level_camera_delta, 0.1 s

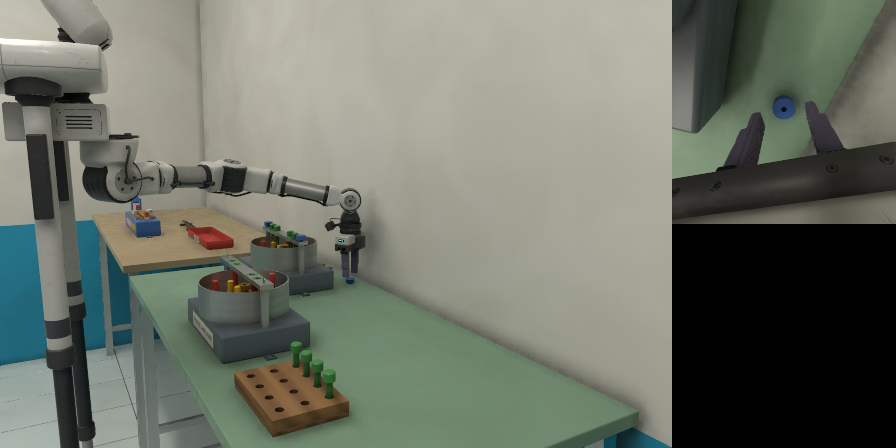R 47 429 1615, 1 100 1, 49 -1 87, 47. Base. Camera 1290, 0 17 99, 100 -1 0

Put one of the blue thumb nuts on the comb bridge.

R500519500500500500495 B500500500
